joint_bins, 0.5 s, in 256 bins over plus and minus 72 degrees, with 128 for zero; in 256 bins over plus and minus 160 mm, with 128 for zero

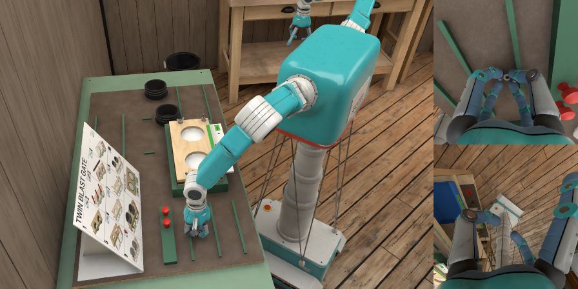R joints 26 107 -19 134 -73 83 51, 288 -399 213, 0 0 -100, -99 11 0, 27, tips 0 -20 111, 96 0 108, 0 21 111, -95 0 110. L joints 43 122 -106 106 -61 31 47, 124 663 33, -1 0 -100, 26 96 0, 19, tips 0 16 123, 16 0 123, 0 -16 123, -16 0 123. Torso joints 482. Base. Camera -357 1322 1135, 40 -63 -67, -84 -55 2

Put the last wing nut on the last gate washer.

128 128 128 128 128 128 128 55 128 128 128 128 128 128 128 128 128 128 128 128 128 127 127 128 128 127 128 20 128 124 128 124 128 128 128 132 128 132 128 128 128 128 128 128
